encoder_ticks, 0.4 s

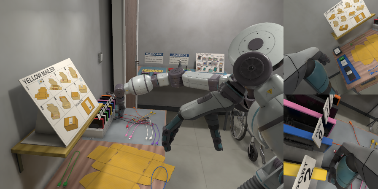R joints 113 47 -106 50 -91 76 -65, 874 -571 24, 17 41 -90, -30 -85 -44, 0, tips 23 51 133, 28 66 137, 9 56 78. L joints 25 83 51 130 92 -101 35, 457 449 479, 0 0 -100, -100 0 0, 119, tips 21 14 152, 30 -130 154, 6 -130 154. Torso joints 421. Base. Camera 566 998 825, 7 -94 -35, -100 -8 2
3335,2580,847,2616,1014,2910,1312,0,23,51,133,28,66,137,9,56,78,2330,2987,2629,3532,3094,894,2450,119,21,14,152,30,-130,154,6,-130,154,421,0,0,2048

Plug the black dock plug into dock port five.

3326,2518,852,2512,1045,2980,1340,0,28,74,118,34,42,118,9,56,78,2328,2989,2627,3530,3094,897,2450,119,21,14,152,30,-130,154,6,-130,154,421,0,0,2048
